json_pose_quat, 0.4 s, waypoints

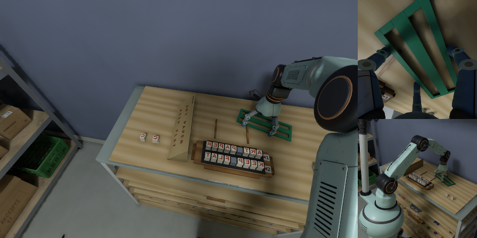R 561 -41 889, -5 1 -100, 24 -97 -2, 120, tips 0 -67 148, 64 37 147, -56 31 149. Base. Camera 48 225 1489, 61 12 -78, 20 -98 0
{"arm": {"position": [0.561, -0.041, 0.889], "rotation": [0.008, -0.992, -0.122, 0.026], "gripper": 0.120, "thumb": [0.000, -0.067, 0.148], "index": [0.064, 0.037, 0.147], "middle": [-0.056, 0.031, 0.149]}, "base": [0.000, 0.000, 0.000]}

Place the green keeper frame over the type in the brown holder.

{"arm": {"position": [0.560, -0.040, 0.908], "rotation": [0.007, -0.993, -0.119, 0.026], "gripper": 0.106, "thumb": [0.000, -0.064, 0.149], "index": [0.049, 0.028, 0.149], "middle": [-0.051, 0.029, 0.150]}}
